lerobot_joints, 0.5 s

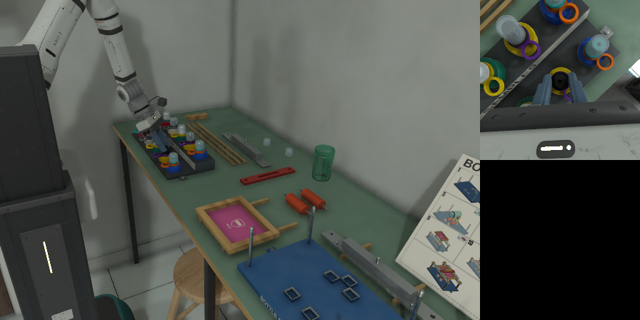R joints 59 35 130 -81 28 148, 190 -422 63, -32 -38 -87, -77 64 0, 27. Torso joints 526. Base. Camera -986 -26 631, 76 -46 -45, -50 -86 3
{"j1.pos": 59.4, "j2.pos": 34.6, "j3.pos": 130.1, "j4.pos": -81.3, "j5.pos": 28.0, "j6.pos": 147.6, "grip.pos": 25, "t1.pos": 526.4, "forward.pos": 0.0, "left.pos": 0.0, "turn_left.pos": 0.0}

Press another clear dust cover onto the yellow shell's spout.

{"j1.pos": 60.3, "j2.pos": 30.7, "j3.pos": 130.2, "j4.pos": -76.2, "j5.pos": 28.0, "j6.pos": 139.8, "grip.pos": 40, "t1.pos": 527.2, "forward.pos": 0.0, "left.pos": 0.0, "turn_left.pos": 0.0}
